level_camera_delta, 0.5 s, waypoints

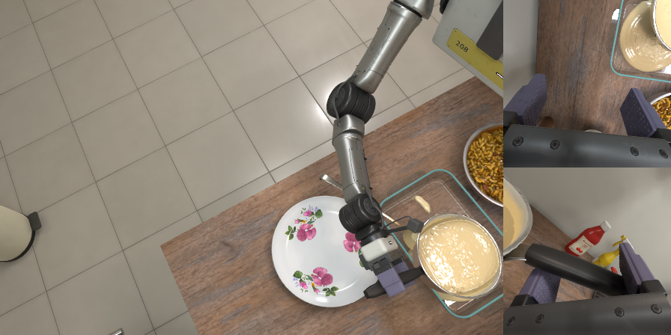R 211 968 89, 41 4 -91, -46 -85 -24, 74. L 591 894 80, -25 93 -28, -46 14 88, 94. Camera 1178, -11 93 36, 99 11 0

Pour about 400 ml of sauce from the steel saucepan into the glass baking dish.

R492530496510500476498 L500500499
